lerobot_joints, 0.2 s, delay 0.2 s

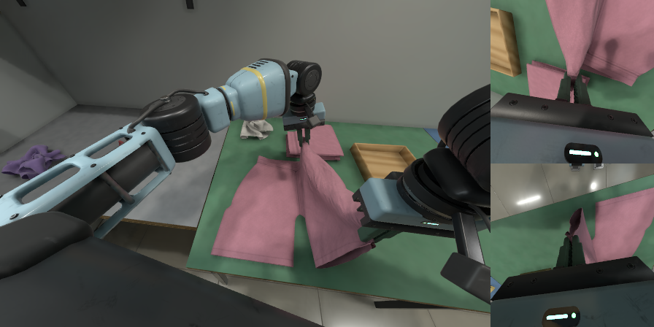R joints 125 41 -76 132 104 -101 83, 360 -150 197, -1 -1 -100, -16 99 -1, 3. L joints 118 -3 -80 42 91 -81 52, 659 -42 123, 5 -29 -96, -15 95 -29, 8. Torso joints 345. Base. Head 17 49. Camera 210 23 483, 63 19 -75, 29 -96 0
{"right_j1.pos": 125.1, "right_j2.pos": 41.1, "right_j3.pos": -75.6, "right_j4.pos": 131.7, "right_j5.pos": 103.9, "right_j6.pos": -101.4, "right_j7.pos": 83.3, "right_grip.pos": 3, "left_j1.pos": 118.4, "left_j2.pos": -2.6, "left_j3.pos": -80.3, "left_j4.pos": 41.5, "left_j5.pos": 90.6, "left_j6.pos": -80.7, "left_j7.pos": 52.2, "left_grip.pos": 7, "t1.pos": 345.2, "forward.pos": 0.0, "left.pos": 0.0, "turn_left.pos": 0.0, "pan.pos": 17.1, "tilt.pos": 48.7}

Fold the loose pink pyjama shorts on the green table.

{"right_j1.pos": 130.2, "right_j2.pos": 32.4, "right_j3.pos": -78.4, "right_j4.pos": 128.7, "right_j5.pos": 106.3, "right_j6.pos": -100.2, "right_j7.pos": 89.2, "right_grip.pos": 1, "left_j1.pos": 118.1, "left_j2.pos": 0.8, "left_j3.pos": -79.9, "left_j4.pos": 46.1, "left_j5.pos": 90.5, "left_j6.pos": -80.6, "left_j7.pos": 53.3, "left_grip.pos": 8, "t1.pos": 343.9, "forward.pos": 0.0, "left.pos": 0.2, "turn_left.pos": 0.0, "pan.pos": 17.0, "tilt.pos": 48.6}
